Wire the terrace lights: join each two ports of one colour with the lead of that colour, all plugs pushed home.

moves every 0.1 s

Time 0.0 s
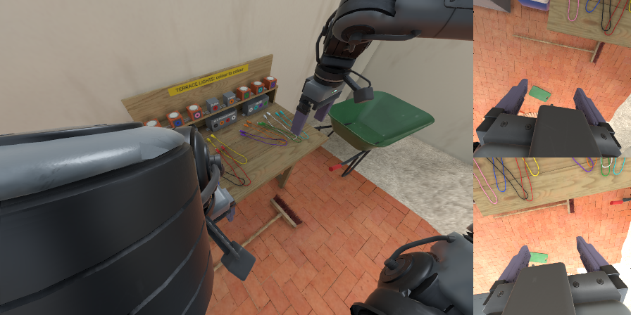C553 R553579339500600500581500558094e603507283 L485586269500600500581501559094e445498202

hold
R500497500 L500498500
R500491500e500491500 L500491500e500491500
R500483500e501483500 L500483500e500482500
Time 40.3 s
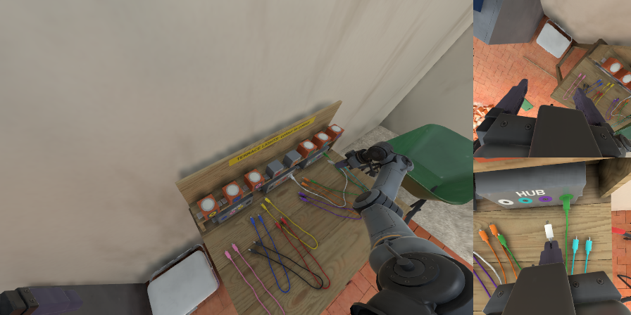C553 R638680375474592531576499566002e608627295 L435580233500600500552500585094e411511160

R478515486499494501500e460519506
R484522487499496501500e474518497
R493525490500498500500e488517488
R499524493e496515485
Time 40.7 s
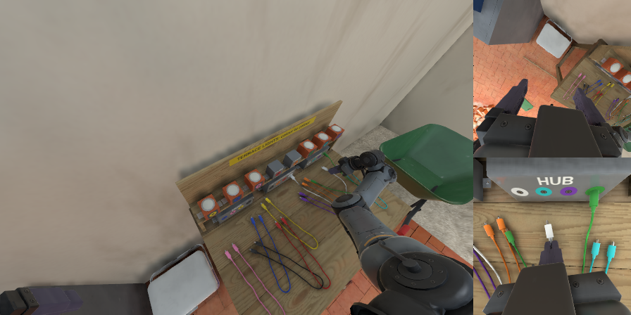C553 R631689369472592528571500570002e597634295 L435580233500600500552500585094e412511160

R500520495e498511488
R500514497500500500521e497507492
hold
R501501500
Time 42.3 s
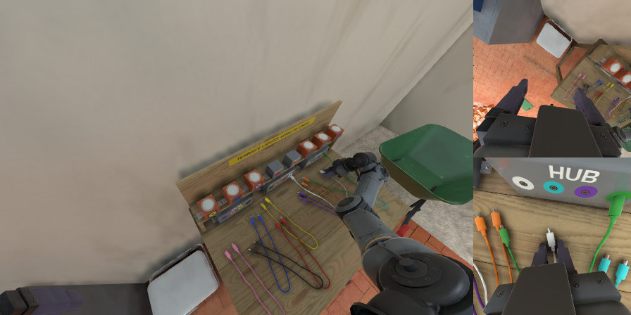C553 R628695372468592523560500580023e599634293 L435581233500600500552500585094e411511160

R491502506500497500503
R493502504500499500477
hold
hold
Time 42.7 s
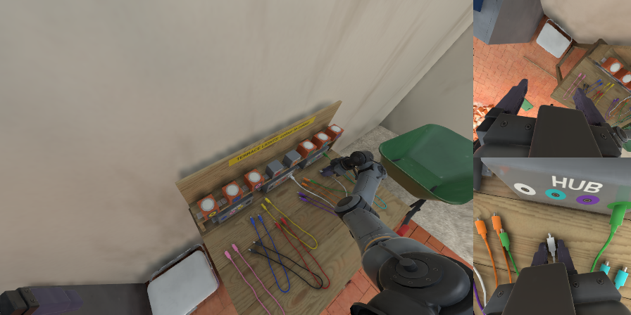C553 R627696373469592523559500581023e599634294 L435581233500600500552500585094e411511160

hold
hold
hold
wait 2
R499494499
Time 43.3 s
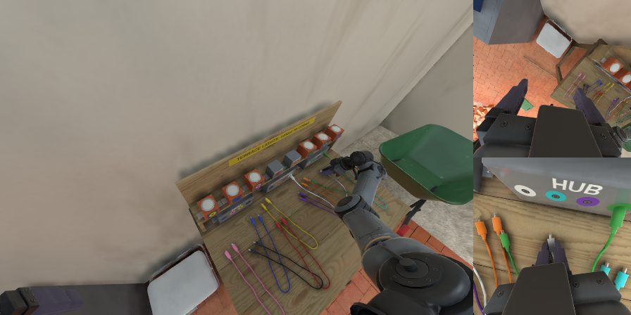C553 R626695373468592523558500581012e599634294 L435581233500600500552500585094e411511160

R498483500
R498469502502503499500e473499515
R497461501503507497500e453502518
R489467497503511496500e445507511
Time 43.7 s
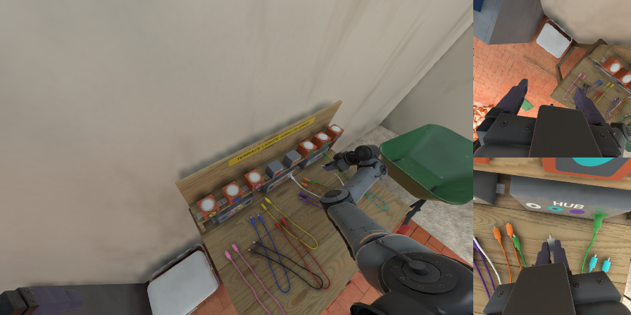C553 R625682373473592529564495577012e588634300 L435581233500600500552500585094e411511160

R484476496504514495500e448513498
R478488494505516494500e455521483
R475498493505515493500e467527469
R477511495505512494500e488530458
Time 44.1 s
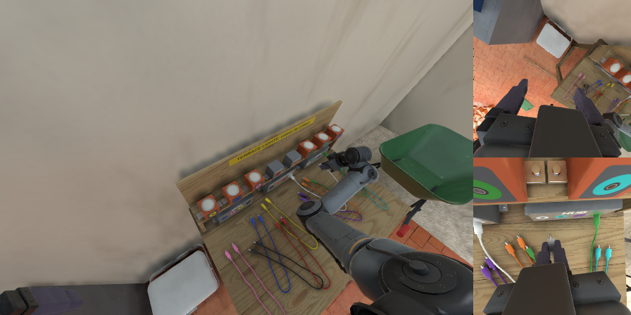C553 R615677371489591539579484560012e568642293 L435580233500600500552500585094e412511160

R483520498504509496500
R491521501502505499500
R496517503501502500500
R499510504
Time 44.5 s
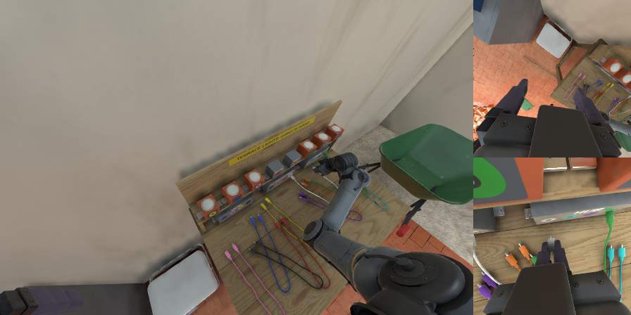C553 R611686371494590542582480554012e573650278 L435580233500600500552500585094e412511160

R500504501
hold
hold
R498499504
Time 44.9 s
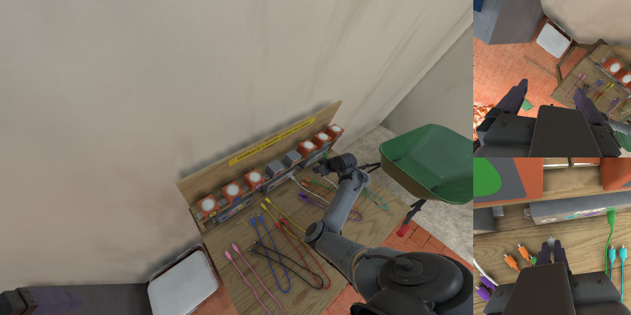C553 R611686372494590542582480554012e574651277 L435580233500600500552500585094e412511160

R496498508
R495499510
R494500510
R494500509
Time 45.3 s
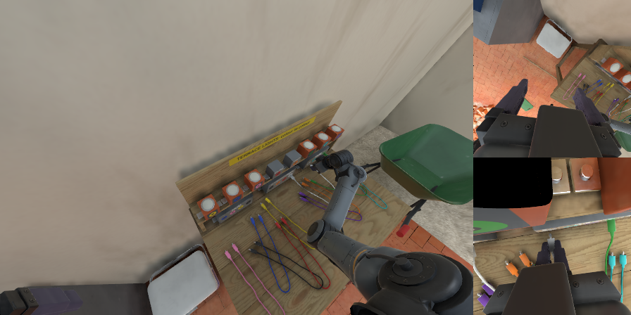C553 R608686376494590542582480554012e576650278 L435580233500600500552500585094e412511160

R495499508
R495499508
R493498509
R491497512
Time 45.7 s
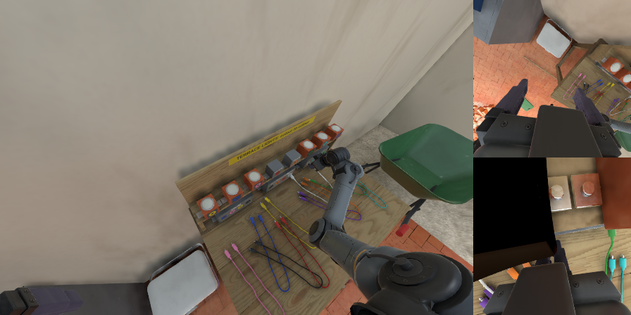C553 R607685378495591541582480554012e577649280 L435580233500600500552500585094e411511160

R489497516
R488496517
R488496517
R489495516
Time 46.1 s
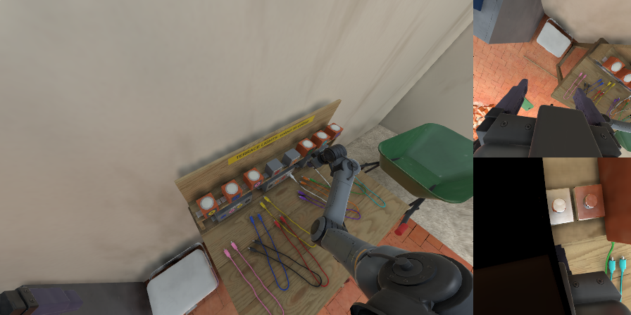C553 R606685380496592539582481554012e579648281 L435581233500600500552500585094e411510161

R490495515
R493496511
R496498506
R498499502
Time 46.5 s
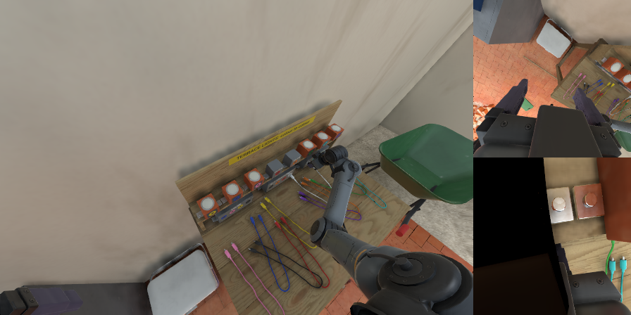C553 R606686379495591541582480553012e578649280 L435580233500600500552500585094e411511160

R499499500
R499499500502499501500
R499499500
hold
hold
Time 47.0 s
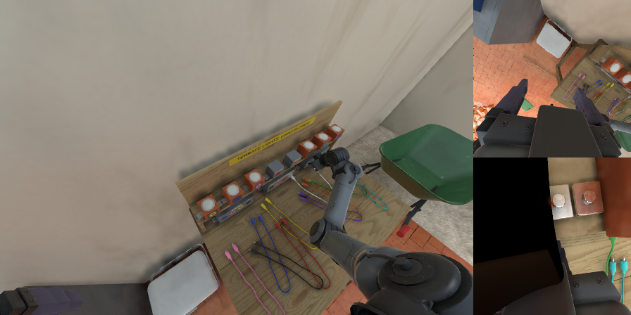C553 R607686379494590543582480553012e578650279 L435580233500600500552500585094e412511160

R499499499500500500513
hold
R500499499
hold
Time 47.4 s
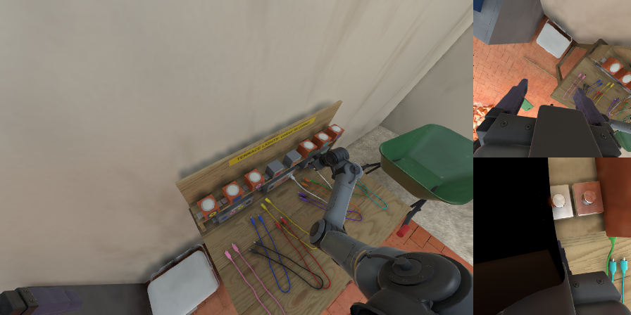C553 R606686379494590543582480553019e578650279 L435580233500600500552500585094e412511160

hold
R500500500
R500497498
R501490495
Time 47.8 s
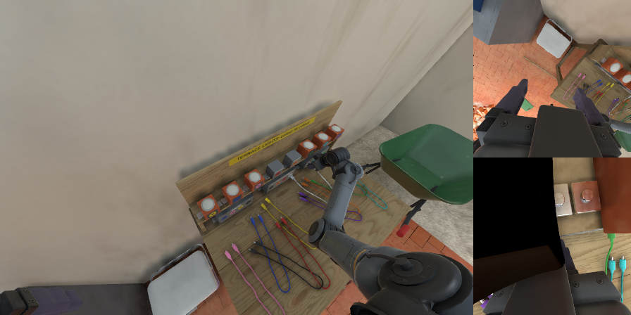C553 R607684378494590543582480553025e577650279 L435580233500600500552500585094e412511160

R502485489499497501500
R503484483498492503500
R502488480497489504500
R500495479495486504500e469476533
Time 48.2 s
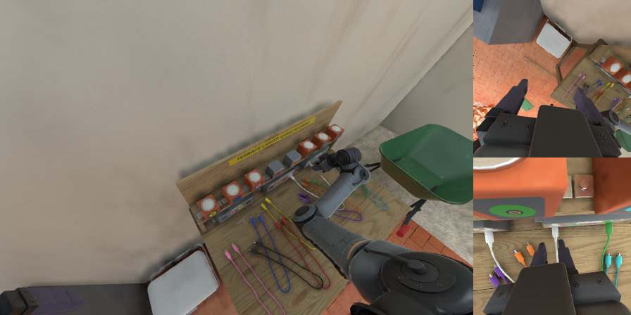C553 R608678371485591539576485564025e564644290 L435580233500600500552500585094e412511160

R500499479494484504500e479477528
R500500479495484505500e487480523
R500499480495484505500e494485517
R501499481495485504500e498496504
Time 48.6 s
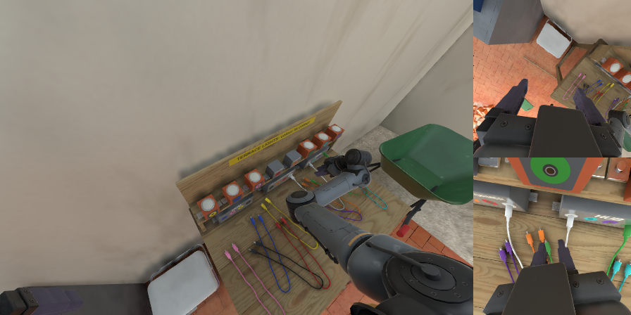C553 R608678362470592527559496581025e557635300 L435580233500600500552500585094e412511160

R501499485496488503500e501508490
R501500488497492502500e502513485
R500500493498496501500e502510488
Re501505494
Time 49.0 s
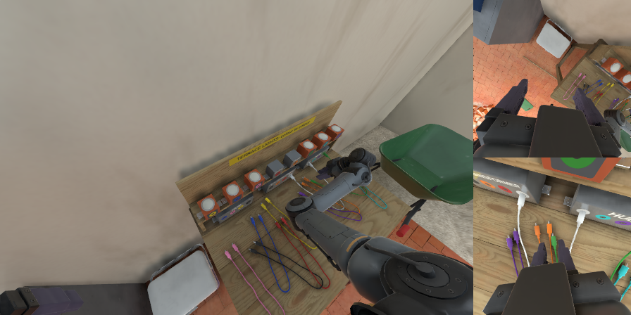C553 R608678358465592519550500587025e558639295 L435581233500600500552500585094e411511160

hold
hold
hold
R505506498500500500487
R510513497
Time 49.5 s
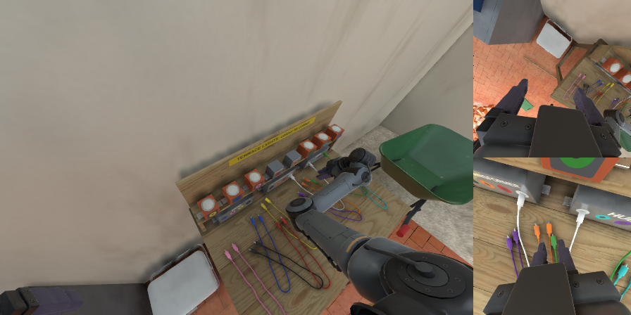C553 R609679357466592520550500587025e559640295 L435581233500600500552500585094e411511160

R513521496
R512526496
R507526497500501500500
R503523499
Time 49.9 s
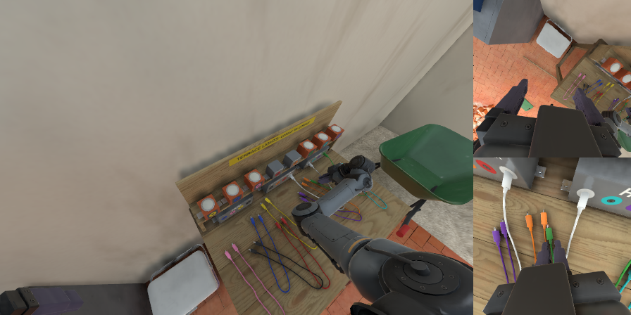C553 R613690356465592520550501586012e564643291 L435581233500600500552500585094e411511160

R500518500
R500512500501500500519
R500506500
R500502499500500500500
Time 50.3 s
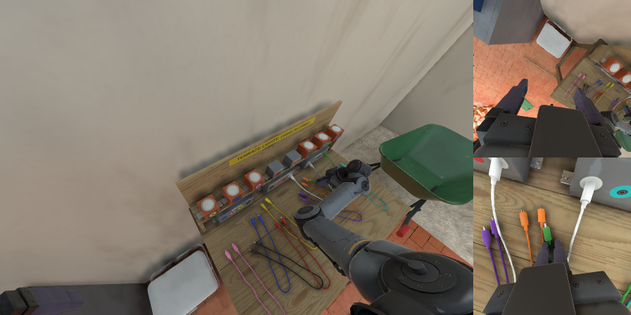C553 R614695356465592520551500586016e566644289 L435581233500600500552500585094e411511160

R499503499
hold
hold
hold
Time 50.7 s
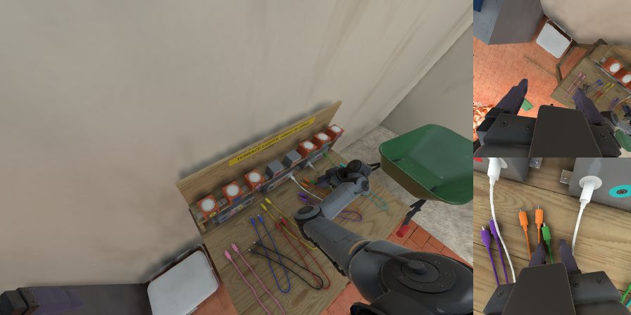C553 R614695356465592520551500586031e566644289 L435581233500600500552500585094e411511160

R495502499
R491502500
R487502501
R486502503
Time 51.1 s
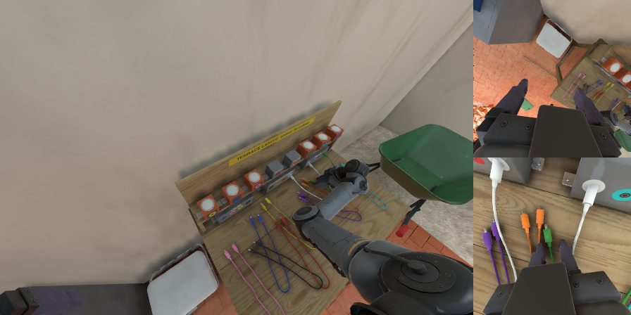C553 R611695356466592520551500586031e564645289 L435581233500600500552500585094e411511160

R487503504
R491502505
R494501504
R496501502500500500469
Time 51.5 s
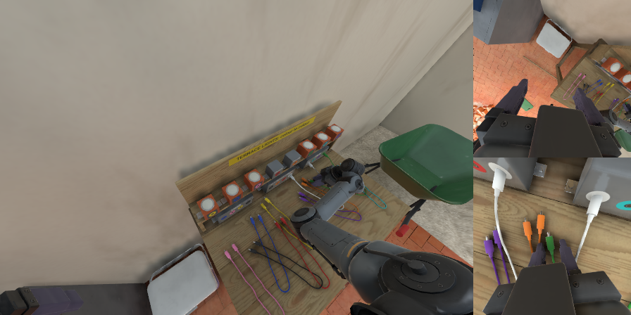C553 R608695358466592520551500586031e562645288 L435581233500600500552500585094e411511160

hold
hold
hold
hold
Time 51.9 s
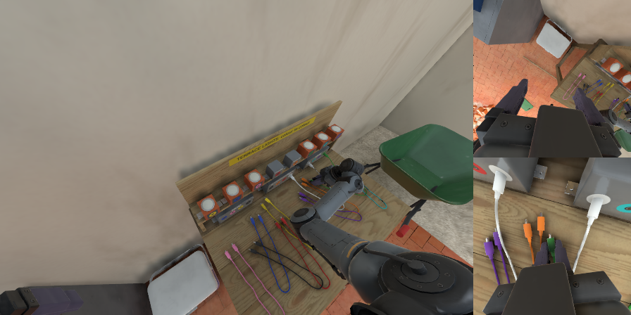C553 R608695358466592520551500586013e562645288 L435581233500600500552500585094e411511160

hold
hold
hold
R499492500
R499482500
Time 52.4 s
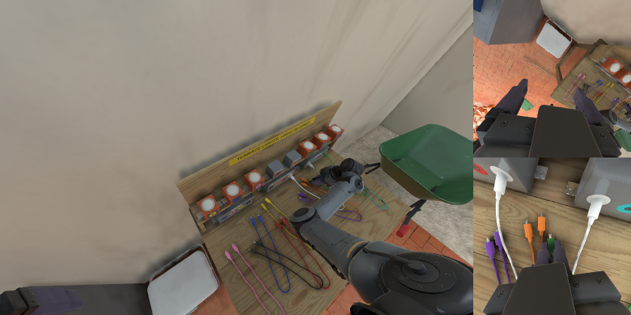C553 R607694358466592520551500586012e562645288 L435581233500600500552500585094e411511160

R499468502501503500500
R498459503502508499500
R496456505502513497500
R495458505503516496500
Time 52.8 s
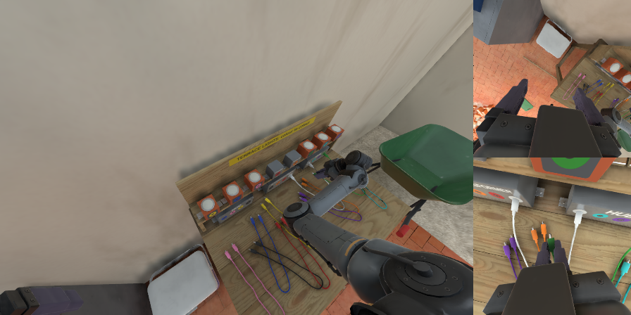C553 R606678359471592526560496580012e555642291 L435581233500600500552500585094e411511160

R495460506504517496500
R495460507504517496500
R494463509504516497500
R492470512503514497500
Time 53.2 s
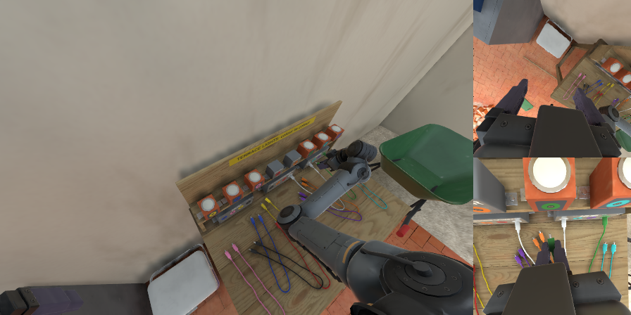C553 R604660362485591538578488561012e550643289 L435581233500600500552500585094e411511160

R491482514502509498500
R492494514
R494500509
hold
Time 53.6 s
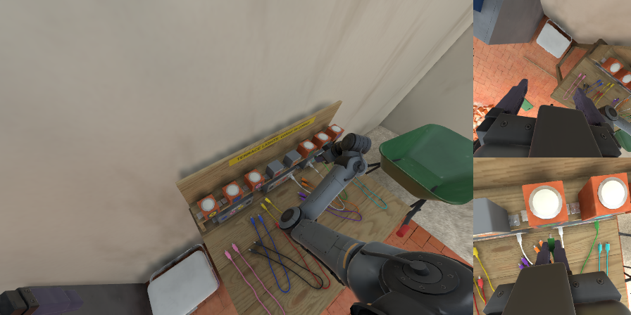C553 R601655368489591540583486554012e552644287 L435581233500600500552500585094e411511160

hold
hold
R499499503
R497498507499500499500
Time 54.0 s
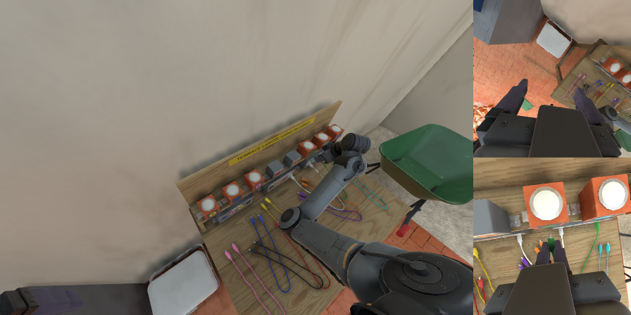C553 R600655368489591540583486554012e552644288 L435581233500600500552500585094e411511160

R496499509
R495500508
R495499508
R494498509
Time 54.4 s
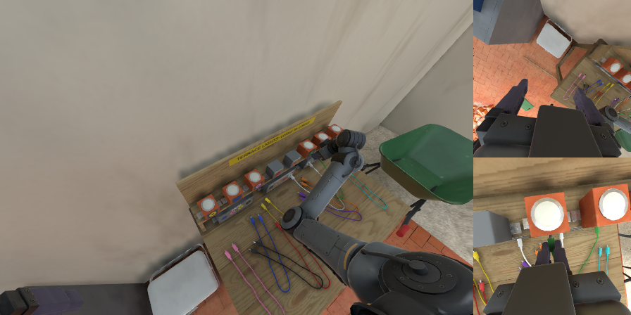C553 R598655372490592539583486555012e555644288 L435581233500600500552500585094e411511160

R493497511
R491497514
R491496514502500501500
R490495516
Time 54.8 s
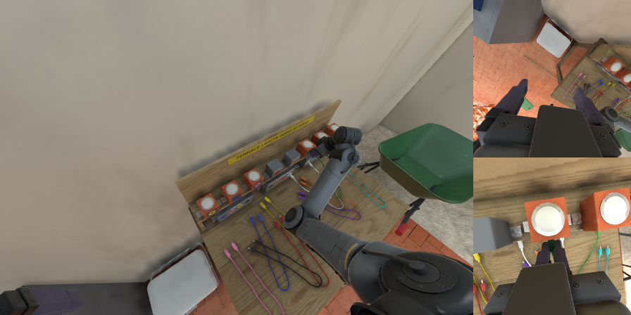C553 R597655374491592537583486555012e556644289 L435581233500600500552500585094e411511161

hold
R492496514
R495497508
R499498504
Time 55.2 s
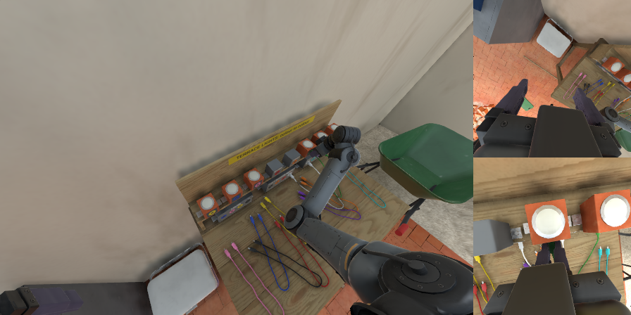C553 R597655374491592537583486554012e556644289 L435581233500600500552500585094e411511161

R501499500
R502500498
R502500497
hold
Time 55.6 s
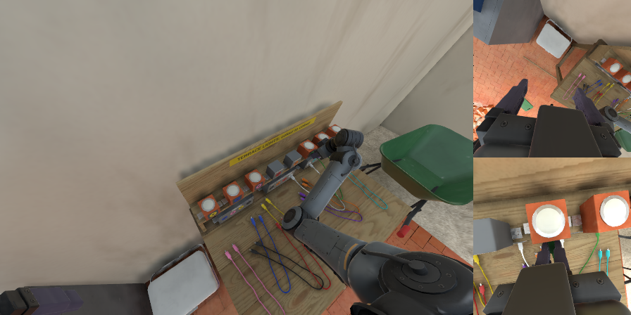C553 R597655373490591540583485554012e555644288 L435581233500600500552500585094e412511160

hold
R502499497499500500513
R502499497
hold
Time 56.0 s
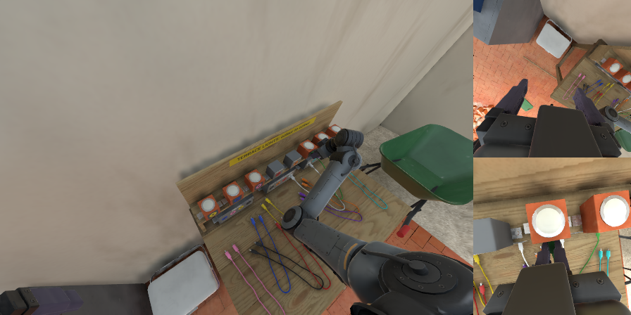C553 R597655373489591540583486555013e555644288 L435581233500600500552500585094e412511160

hold
hold
hold
R500499500
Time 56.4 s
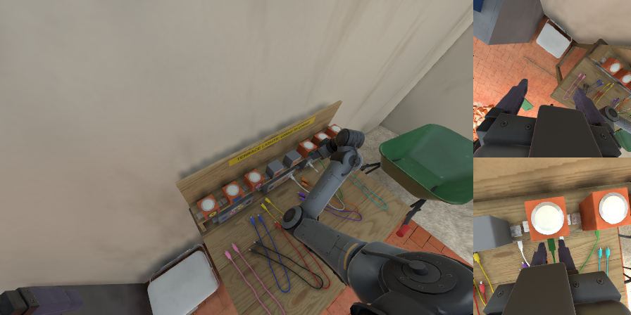C553 R598655373490591539583486554025e555644288 L435581233500600500552500585094e411511160

R502493496
R506486493e495494508
R521489497500501501500
R537496503499502502500
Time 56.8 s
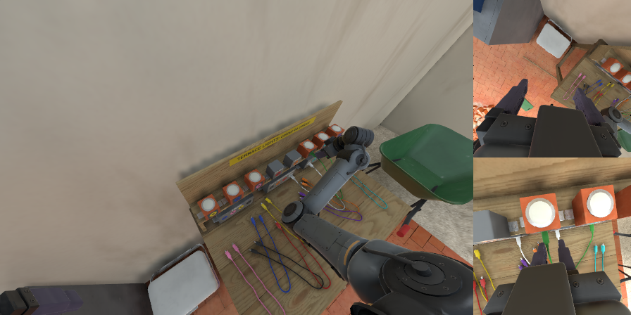C553 R604651371489591539583487554025e555642292 L435581233500600500552500585094e412511160

R547504508499503502500
R550510512499503503500
R551513513499503503500
R551513513499503502500
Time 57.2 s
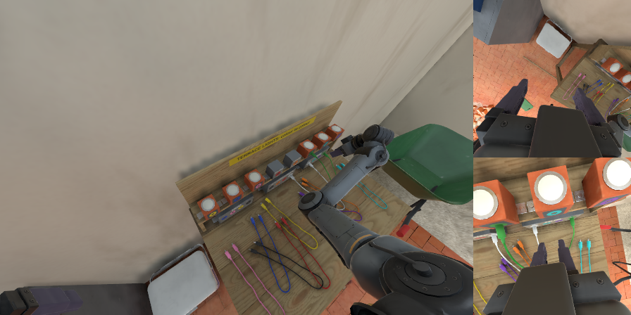C553 R626655376487592538586492550025e570637299 L435581233500600500552500585094e411511160

R551515513499503502500
R550517512499504502500
R547522512499504502500
R544528511499503503500
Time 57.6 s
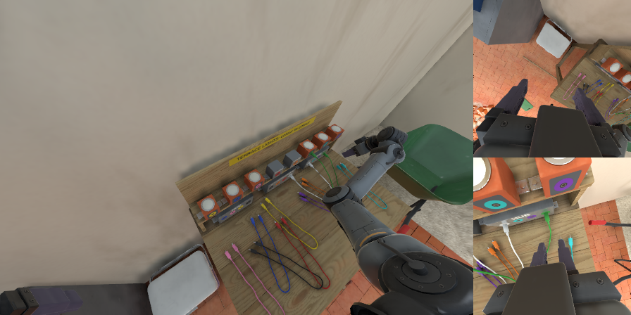C553 R645663381485592537588496546025e590631301 L435581233500600500552500585094e411511160

R538532509499503502500
R532533508499503502500
R522528505499502501500
R514519503500502500500
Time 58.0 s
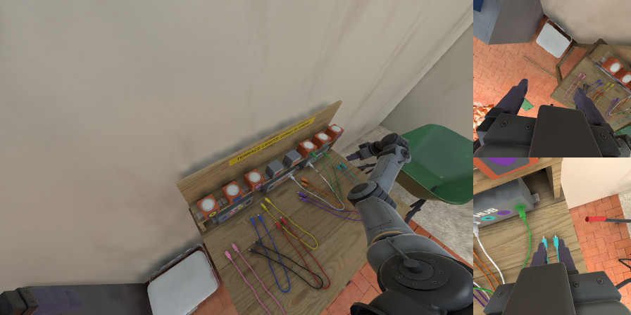C553 R660677385483592536590500543025e607622300 L435581233500600500552500585094e411511160

R506510501
R502503500
hold
hold
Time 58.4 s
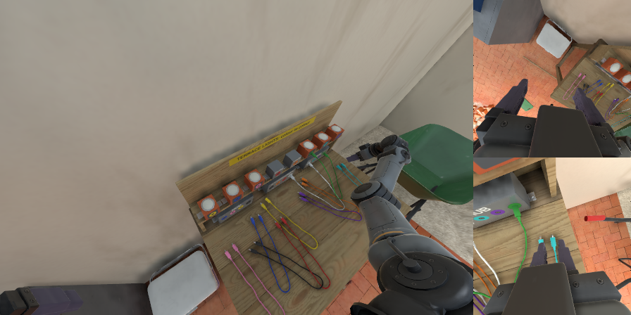C553 R661678385483592536591500542025e609621300 L435581233500600500552500585094e411511160

R500506500
R499514500
R500522499
R500528498
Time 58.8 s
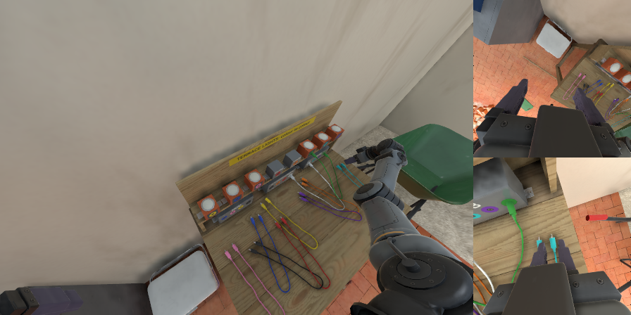C553 R661685385483592536591500543025e611621299 L435581233500600500552500585094e411511160

R500527499
R500522500
R501517501500500500500
R501512500
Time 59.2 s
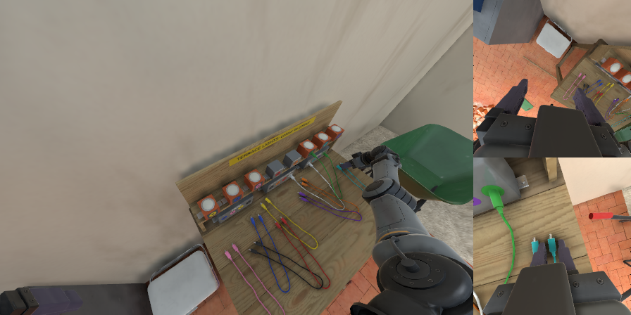C553 R661695385483592536590500543025e615616299 L435581233500600500552500585094e411511160

R500506500
hold
hold
R499501500500500500475
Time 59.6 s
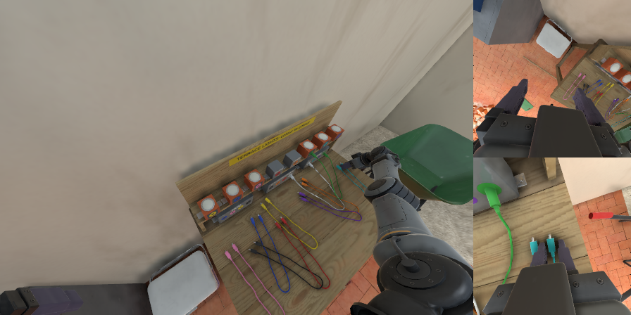C553 R661695385483592536591500542025e616615299 L435581233500600500552500585094e411511160

hold
hold
hold
hold
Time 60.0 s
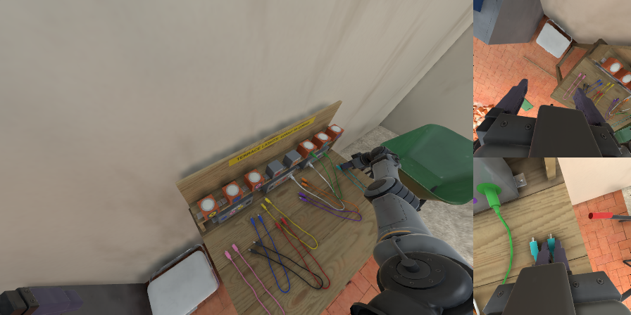C553 R661695385483592536591500542012e616615299 L435581233500600500552500585094e411511160

hold
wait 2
R499494500
R498485500
R497472500500499499500
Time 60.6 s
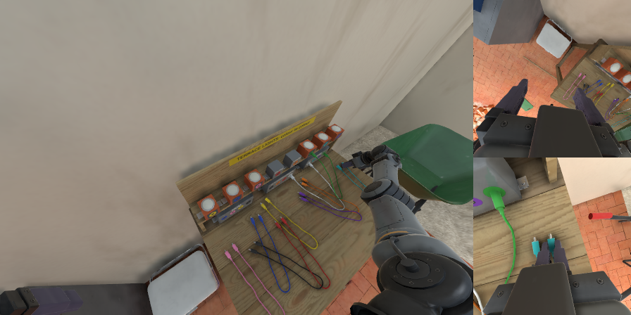C553 R660692385483592536591500542012e614618299 L435581233500600500552500585094e412511160

R493462499501498498500
R486459497502498497500
R477462495503497496500
R467472492503496495500
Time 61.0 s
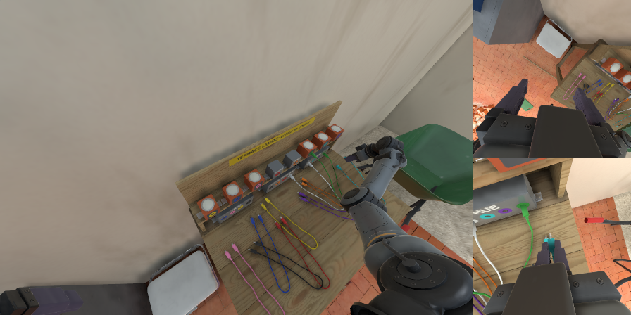C553 R654675383487591538589494545012e601629298 L435581233500600500552500585094e412511160

R459483491503496494500
R454493490503496494500
R453500490503496495500
R456511491504496495500
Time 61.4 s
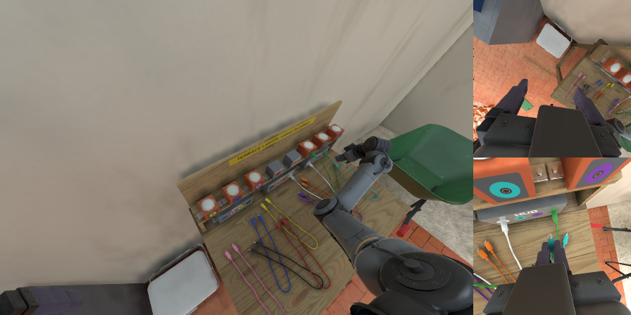C553 R635671379493591542585483550012e581641293 L435581233500600500552500585094e412511160

R461521492504496495500
R471527495502497496500
R482528499501498497500
R491523503
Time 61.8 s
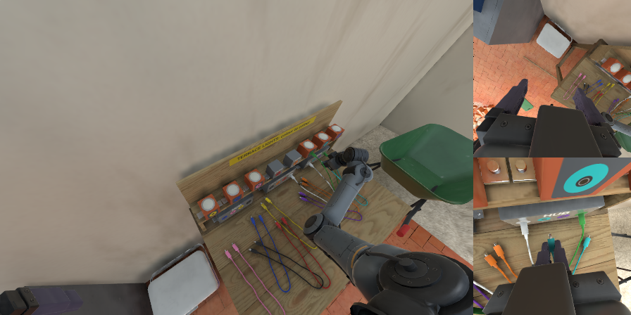C553 R622681377497589545582476553012e574649282 L435581233500600500552500585094e412511160

R495516503501499500500
R498508502
R500503501
hold
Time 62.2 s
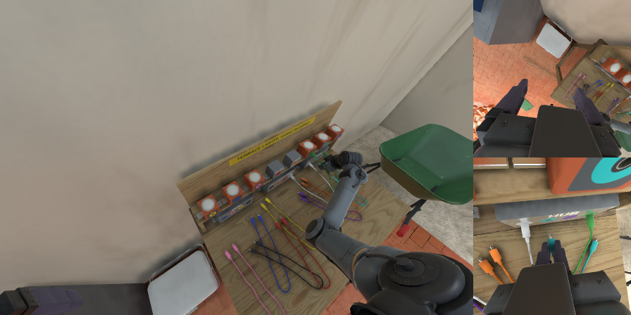C553 R621686378497589546581475553012e575650280 L435581233500600500552500585094e412511160

hold
R497499504
R495499508
R494499510
